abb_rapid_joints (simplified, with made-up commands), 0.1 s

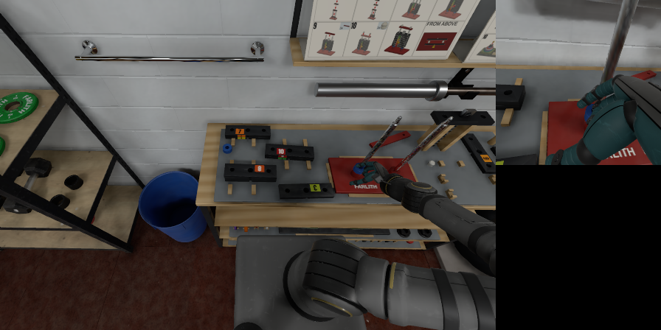R joints 113 57 61 126 13 8 -43, 391 -207 138, 29 53 -80, 87 -50 -1, 45, tips 13 0 105, 13 79 106, 5 36 62. Torso joints 587. Base. Head 0 57. Camera 9 157 786, 54 0 -84, 0 -100 0
MoveAbsJ [113.3,57.1,61.1,126.0,13.1,8.1,-42.7], v10, fine, tool0;
g_MoveTo 45.1;
Set_thumb [12.8,-0.2,104.7];
Set_index [12.9,78.7,105.6];
Set_middle [5.2,36.4,62.3];
Set_torso [587.3];
Set_base [0.0,0.0,0.0];
Set_head [0.1,57.2];

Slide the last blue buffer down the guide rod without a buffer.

MoveAbsJ [105.8,54.9,62.4,129.3,14.1,6.0,-40.5], v300, fine, tool0;
g_MoveTo 44.9;
Set_thumb [12.4,0.5,104.6];
Set_index [12.8,78.0,105.6];
Set_middle [5.2,36.5,61.7];
